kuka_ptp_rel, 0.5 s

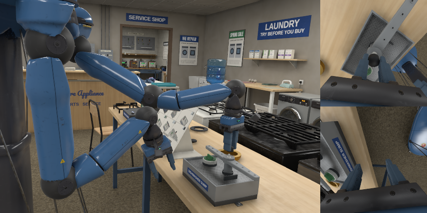R joints -29 -4 128 0 -101 -72, 413 -32 106, 33 19 -93, -92 -15 -36, 60. L joints -20 55 50 0 -105 143, 676 -2 180, 0 0 -100, -84 -55 0, 28. Torso joints 728. Base. Camera 243 -907 510, 16 97 -19, 99 -16 4

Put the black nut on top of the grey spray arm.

L: PTP_REL {A1 0.05, A2 -1.07, A3 -0.69, A4 0.01, A5 1.76, A6 -0.05}
L: GRIP(18.2)
